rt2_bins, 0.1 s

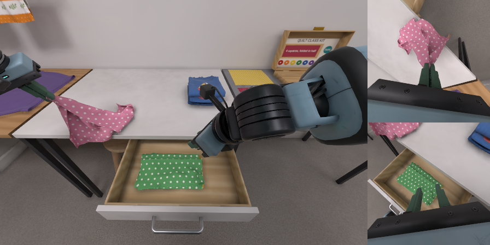R 494 -38 901, 47 38 -80, 74 -66 13, 33. L 612 424 968, 40 -11 -91, -41 87 -28, 2. Base. Head 0 42. Camera 232 0 1200, 74 0 -67, 0 -100 0

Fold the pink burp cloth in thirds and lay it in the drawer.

0 128 128 128 128 128 128 178 128 125 128 128 128 128 255 128 131 128 128 128
